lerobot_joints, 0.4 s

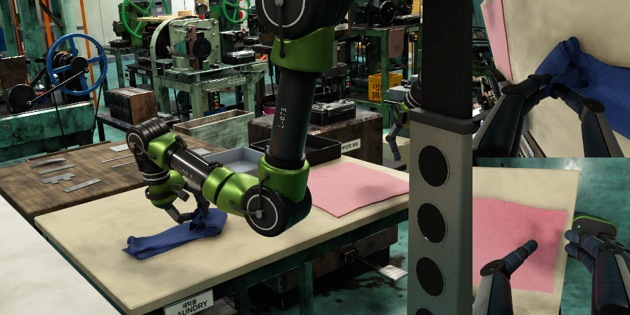R joints 15 -13 135 23 -85 152, 412 -263 90, 4 2 -100, -95 -32 -5, 41, tips 0 -30 145, 12 28 146, -12 28 147. L joints 28 5 106 7 -111 -105, 468 302 49, 16 -70 -69, -10 69 -72, 0, tips 0 7 145, 12 -7 148, -12 -6 147. Torso joints 593. Base. Camera -782 717 581, 88 -37 -29, -40 -91 -7
{"right_j1.pos": 15.5, "right_j2.pos": -13.0, "right_j3.pos": 134.9, "right_j4.pos": 22.7, "right_j5.pos": -84.8, "right_j6.pos": 151.7, "right_grip.pos": 32, "right_thumb_x.pos": 0.0, "right_thumb_y.pos": -29.5, "right_thumb_z.pos": 145.4, "right_index_x.pos": 11.5, "right_index_y.pos": 28.4, "right_index_z.pos": 146.2, "right_middle_x.pos": -11.5, "right_middle_y.pos": 27.9, "right_middle_z.pos": 146.6, "left_j1.pos": 27.8, "left_j2.pos": 5.4, "left_j3.pos": 106.0, "left_j4.pos": 6.9, "left_j5.pos": -111.1, "left_j6.pos": -104.9, "left_grip.pos": 0, "left_thumb_x.pos": 0.0, "left_thumb_y.pos": 7.3, "left_thumb_z.pos": 144.5, "left_index_x.pos": 11.5, "left_index_y.pos": -7.1, "left_index_z.pos": 147.6, "left_middle_x.pos": -11.5, "left_middle_y.pos": -6.3, "left_middle_z.pos": 146.9, "t1.pos": 593.1, "forward.pos": 0.0, "left.pos": 0.0, "turn_left.pos": 0.0}

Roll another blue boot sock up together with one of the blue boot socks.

{"right_j1.pos": 15.5, "right_j2.pos": -13.0, "right_j3.pos": 134.9, "right_j4.pos": 22.7, "right_j5.pos": -84.8, "right_j6.pos": 151.7, "right_grip.pos": 32, "right_thumb_x.pos": 0.0, "right_thumb_y.pos": -30.0, "right_thumb_z.pos": 145.4, "right_index_x.pos": 11.5, "right_index_y.pos": 28.5, "right_index_z.pos": 146.1, "right_middle_x.pos": -11.5, "right_middle_y.pos": 28.6, "right_middle_z.pos": 146.7, "left_j1.pos": 6.0, "left_j2.pos": 4.1, "left_j3.pos": 119.2, "left_j4.pos": -31.7, "left_j5.pos": -113.1, "left_j6.pos": -106.5, "left_grip.pos": 49, "left_thumb_x.pos": 0.0, "left_thumb_y.pos": 40.2, "left_thumb_z.pos": 145.8, "left_index_x.pos": 11.5, "left_index_y.pos": -38.7, "left_index_z.pos": 146.9, "left_middle_x.pos": -11.5, "left_middle_y.pos": -38.5, "left_middle_z.pos": 146.7, "t1.pos": 593.1, "forward.pos": 0.0, "left.pos": 0.1, "turn_left.pos": 0.0}
